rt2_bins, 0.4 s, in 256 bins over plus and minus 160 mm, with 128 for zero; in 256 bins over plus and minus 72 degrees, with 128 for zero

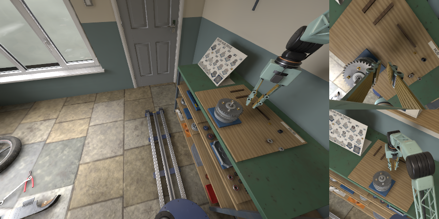R 738 327 150, -12 -3 -99, 28 -96 0, 25. Camera 25 272 646, 38 52 -77, 81 -59 0

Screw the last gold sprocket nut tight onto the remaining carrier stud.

0 173 57 98 131 122 141 219
